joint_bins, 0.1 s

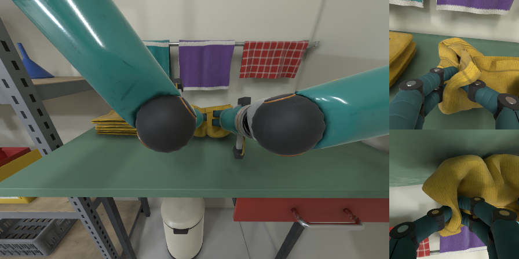R joints 74 46 -89 113 -7 -78 19, 573 -93 935, 95 7 -31, -5 100 5, 0, tips 0 -9 144, 12 9 146, -12 8 147. L joints 110 22 -127 104 -164 78 57, 578 21 935, 95 -6 -31, -4 -100 6, 0, tips 0 14 144, 12 -3 147, -12 -4 146. Torso joints 484. Base. Head 0 25. Camera 204 0 1072, 90 0 -43, 0 -100 0

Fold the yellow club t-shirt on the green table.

128 128 128 127 127 129 128 0 128 128 128 128 128 128 128 128 128 127 128 128 127 128 127 128 0 128 128 128 128 128 128 128 128 128 128 113 128 128 128 128
